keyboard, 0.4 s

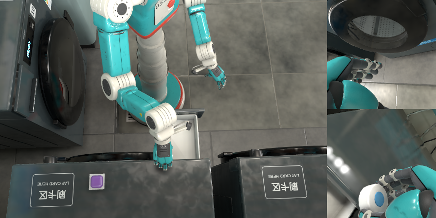R 17 772 77, 5 100 -1, 4 -2 -100, 28, tips 10 11 82, 14 49 83, 2 49 83, -8 43 80, -18 44 72. L 209 1015 405, 0 100 0, -73 0 68, 63, tips 10 8 81, 14 -69 82, 3 -70 83, -8 -70 80, -19 -69 68. Camera 1775, 1 96 27, 100 -1 0

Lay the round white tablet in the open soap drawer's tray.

R> d34 f51 w51 i1 l2 x15
